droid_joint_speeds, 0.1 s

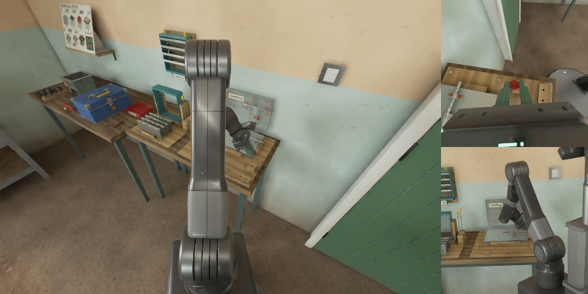R joints 8 47 94 -43 59 136, 496 -243 99, -24 -55 -80, -91 42 -1, 19. Torso joints 482. Base. Camera -85 -11 698, 73 -10 -68, -13 -99 0

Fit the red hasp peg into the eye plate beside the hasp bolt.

[0.40, -0.08, -0.45, 1.32, -0.40, -1.22, 1.00, 0.000, 0.000, 0.000, 0.00]
